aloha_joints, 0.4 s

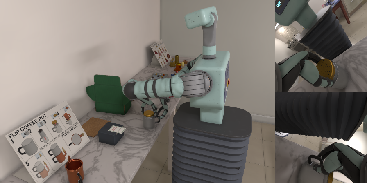R joints 36 60 -68 117 110 -37 -110, 317 -86 60, 46 52 -72, -75 67 0, 21, tips 13 23 104, 18 57 106, 3 56 105. L joints 81 17 -86 70 148 -96 -77, 368 -38 102, -1 0 -100, 97 23 -1, 60, tips 14 -5 105, 17 -77 106, 3 -77 105. Torso joints 293. Base. Camera -120 1182 832, 38 -83 -40, -91 -40 -3
[1.407, 0.294, -1.507, 1.223, 2.590, -1.668, -1.340, 0.74, 0.014, -0.005, 0.105, 0.017, -0.077, 0.106, 0.003, -0.077, 0.105, 0.630, 1.044, -1.189, 2.041, 1.919, -0.647, -1.926, 0.26, 0.013, 0.023, 0.104, 0.018, 0.057, 0.106, 0.003, 0.056, 0.105, 0.293, 0.000, 0.000, 0.000]

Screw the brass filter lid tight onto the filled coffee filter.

[1.476, 0.086, -1.564, 1.027, 2.674, -2.112, -1.668, 0.56, 0.016, -0.049, 0.092, 0.017, -0.047, 0.102, 0.003, -0.061, 0.103, 0.630, 1.041, -1.190, 2.037, 1.920, -0.648, -1.928, 0.26, 0.013, 0.023, 0.104, 0.018, 0.055, 0.105, 0.003, 0.056, 0.105, 0.293, 0.000, 0.000, 0.000]
